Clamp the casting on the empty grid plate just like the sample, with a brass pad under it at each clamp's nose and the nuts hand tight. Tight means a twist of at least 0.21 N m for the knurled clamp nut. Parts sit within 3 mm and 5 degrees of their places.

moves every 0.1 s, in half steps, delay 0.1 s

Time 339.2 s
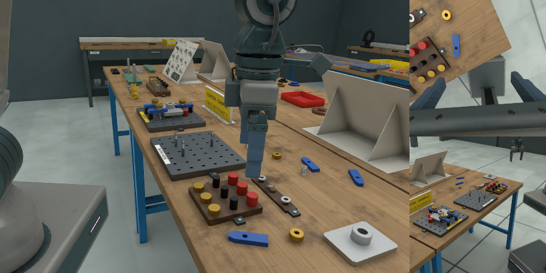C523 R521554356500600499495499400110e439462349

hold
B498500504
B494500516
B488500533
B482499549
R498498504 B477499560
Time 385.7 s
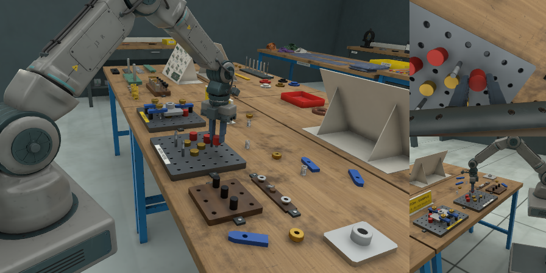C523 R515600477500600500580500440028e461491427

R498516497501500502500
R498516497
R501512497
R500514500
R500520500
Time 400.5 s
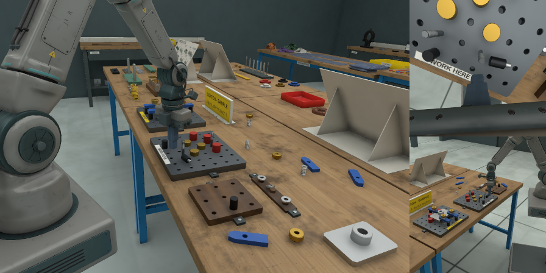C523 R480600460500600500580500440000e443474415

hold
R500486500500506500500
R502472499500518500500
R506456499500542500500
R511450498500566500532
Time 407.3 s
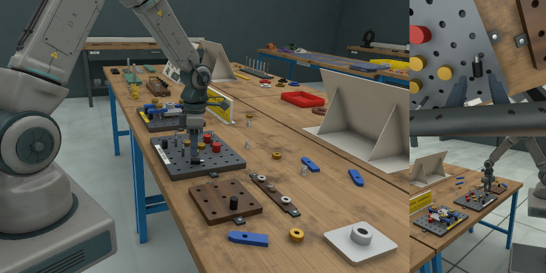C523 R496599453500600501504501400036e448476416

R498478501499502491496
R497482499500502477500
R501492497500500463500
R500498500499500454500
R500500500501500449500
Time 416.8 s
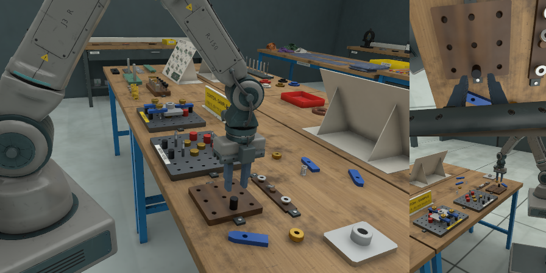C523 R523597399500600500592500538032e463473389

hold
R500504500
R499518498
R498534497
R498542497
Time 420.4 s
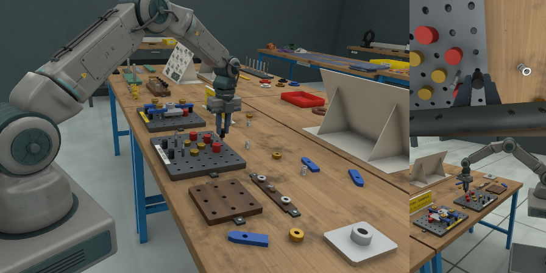C523 R520599491500600500593500538019e466500433

hold
R501500497500500500500
hold
hold
R500510496
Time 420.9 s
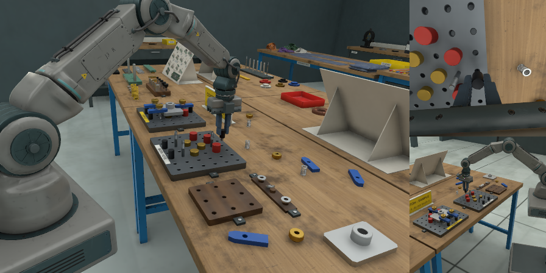C523 R520599491500600500593500538019e467501433

R499520494
R500520496
R502514499
R500516500
R500520500
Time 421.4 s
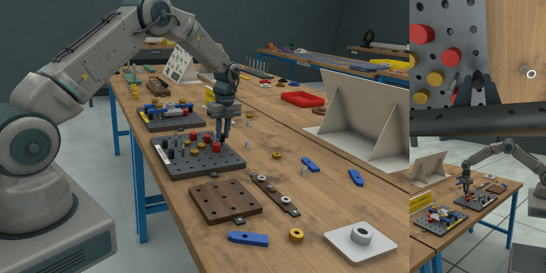C523 R520603490500600500593500538019e467502433

R499520498
R500514500
R500506500
hold
hold
R500500500
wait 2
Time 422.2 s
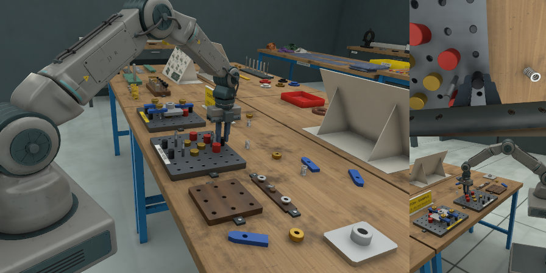C523 R520607490500600500593500538019e468504434

hold
R500500500500500500510
R500500500500500500509
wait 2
R500498500
R500494500
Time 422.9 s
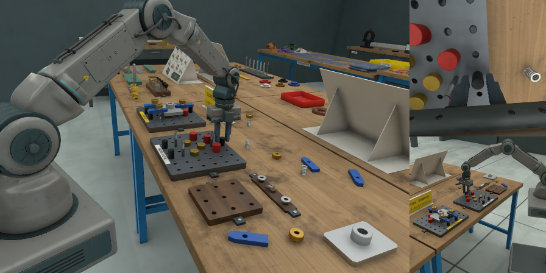C523 R520607490500600500593500538028e468504434

R500482500
R500460500
R500440500
R499432498
R499442498
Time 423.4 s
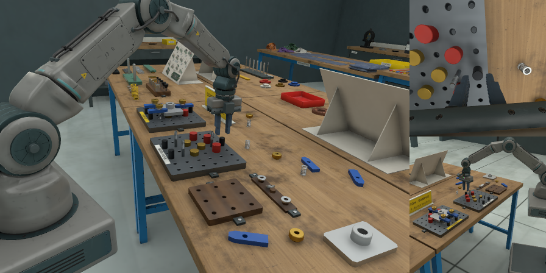C523 R520597490500600500593500538028e467500432

R500462500
R500482500
hold
R500498500
hold
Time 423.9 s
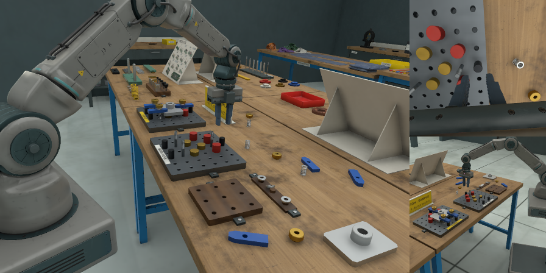C523 R520590490500600500593500538028e465497430

hold
B502500497
B510500486
B523499468
R505502501 B536498446
R510502497 B545496428
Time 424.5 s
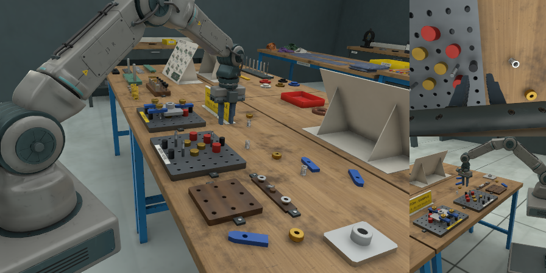C523 R525590491500600500593500536028e469497432

B550495422
B551495423
B547496431
B538496443
B527497459
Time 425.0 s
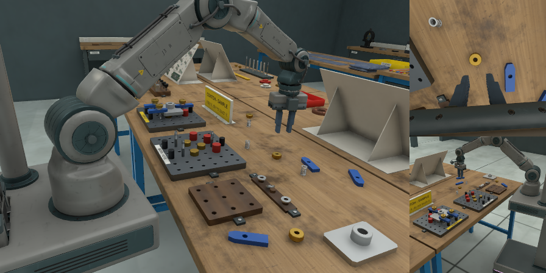C523 R573590474500600500599500513028e504497430

R496498500 B514498480
hold
R494498506
hold
hold
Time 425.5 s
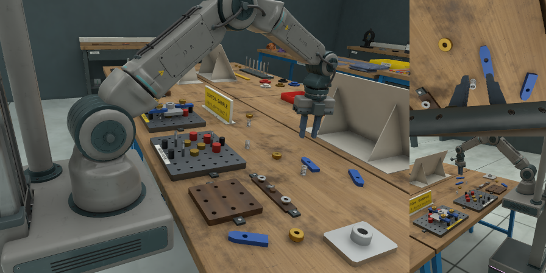C523 R586590466500600500600500505028e514497428

hold
hold
R493500504500502500500 B500500500
R484500512500504500500
R461500529500508500500
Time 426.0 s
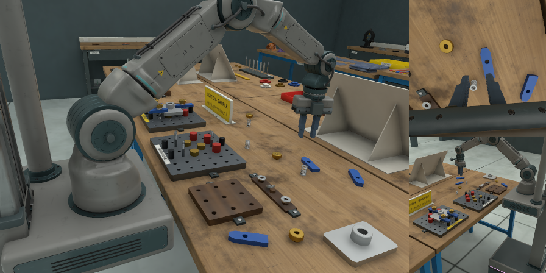C523 R586590467500600500600500505028e514497428

R437500547500514500504
R413500569500520500500
R398500579500526500500
R393510582500526500500
R393522580500526500500
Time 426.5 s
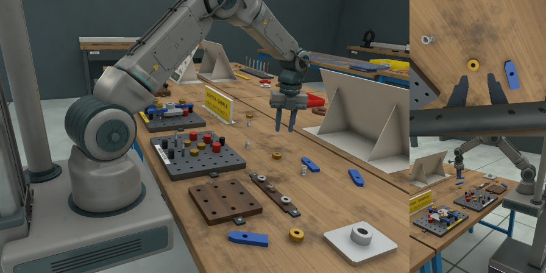C523 R565590483500600500599500487032e500490437

R406540570498522501500
R423552558498518501500
R450546538501512502500
R474528519501506502500
R491510505
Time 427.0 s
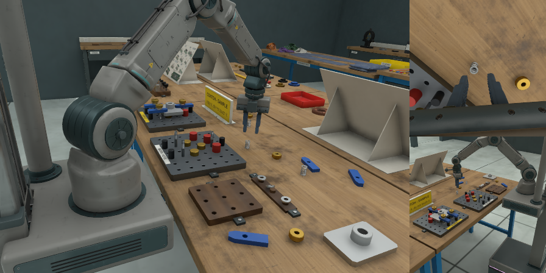C523 R545601498500600500596500471032e493493446

hold
hold
hold
R500500500
hold
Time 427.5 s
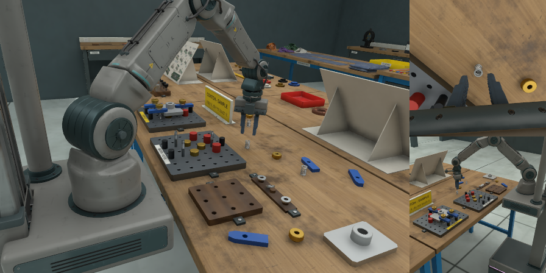C523 R545601498500600500596500471032e493493446

R500510500
R502528499502502499500
R502540499
R502540499
R502532499
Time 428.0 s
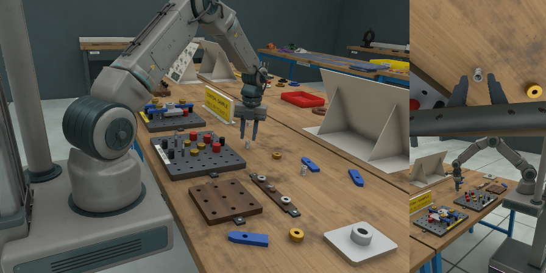C523 R545607498500600500595500470032e495495447

R500524500
R500514500
hold
R500500500500500500468
hold
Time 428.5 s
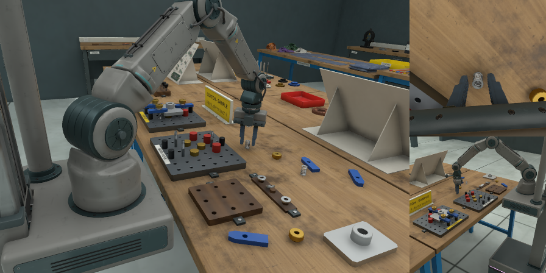C523 R545612498500600501595500470029e496498449

hold
hold
R499494498
R499484498
R499462498
R494436497e473466485
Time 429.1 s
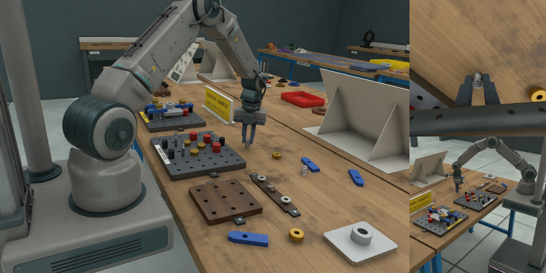C523 R545610498500600500595500470017e496497448

R474418492500502500500
R446410482500504500500
R419424471498506501500
R393448462498508501500
R384474463498508501500
